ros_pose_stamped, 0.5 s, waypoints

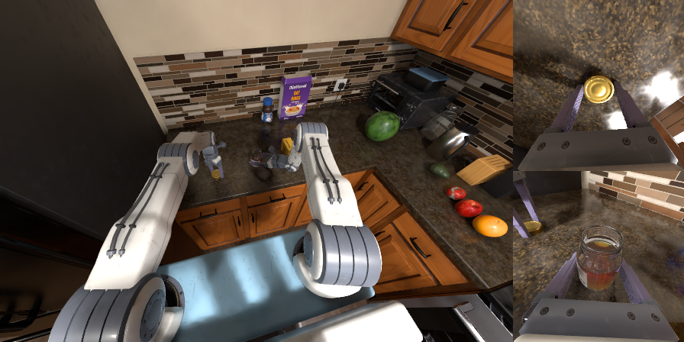R 887 -178 34, 69 59 -42, 65 -76 0, 69. L 852 48 14, 0 -1 -100, -72 -70 0, 58. Camera 234 -19 748, 61 -16 -78, -25 -97 0
right_pose: {position: {x: 0.8873, y: -0.1776, z: 0.0340}, orientation: {x: -0.791, y: -0.293, z: -0.504, w: 0.186}}
right_gripper: {position: 0.0691}
left_pose: {position: {x: 0.8516, y: 0.0481, z: 0.0137}, orientation: {x: 0.922, y: -0.388, z: 0.002, w: 0.002}}
left_gripper: {position: 0.0584}

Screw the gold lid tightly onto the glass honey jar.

right_pose: {position: {x: 0.8574, y: -0.1589, z: 0.0338}, orientation: {x: -0.791, y: -0.295, z: -0.502, w: 0.187}}
right_gripper: {position: 0.0592}
left_pose: {position: {x: 0.8499, y: 0.0421, z: 0.0725}, orientation: {x: 0.921, y: -0.388, z: 0.002, w: 0.002}}
left_gripper: {position: 0.0479}
